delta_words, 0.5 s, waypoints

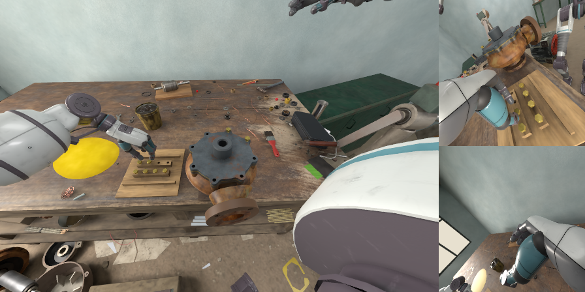R 280 50 661, -88 38 -30, -31 2 95, 84, tips 21 6 153, 30 110 155, 6 110 155. L -307 483 375, 4 100 0, -100 4 -3, 12, tips 21 -35 153, 23 -81 155, 8 -54 93. Base. Head -38 48. Camera 557, 0 74 67, 100 0 0

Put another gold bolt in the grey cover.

R right 0 close 1t500500500i500500500m500501500 L down 25 away 1 tipaway 0 open 1t500500500i500501500m500500500 B500500500
